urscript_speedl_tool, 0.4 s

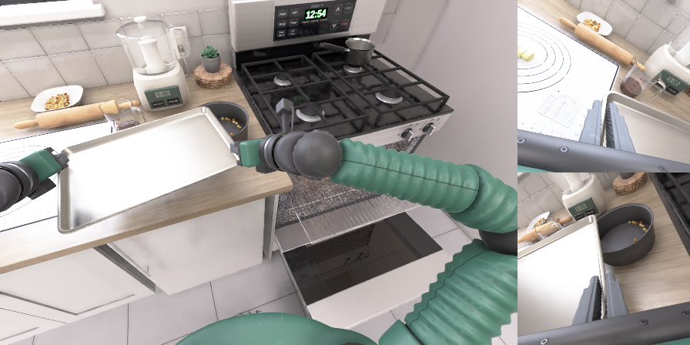R -49 393 413, -53 55 65, 84 24 48, 9. L -465 394 366, -30 53 79, 84 -24 48, 9. Base. Camera 1453, 0 76 64, 100 0 0

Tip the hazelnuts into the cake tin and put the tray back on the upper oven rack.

speedl(in_tool([0.000, 0.001, -0.001, 0.00, 0.00, 0.00]), a=5) # right
rq_move(254) # right
speedl(in_tool([0.000, 0.001, -0.001, 0.00, 0.00, 0.00]), a=5) # left
rq_move(255) # left
set_base([-0.235, -0.152, -0.019])
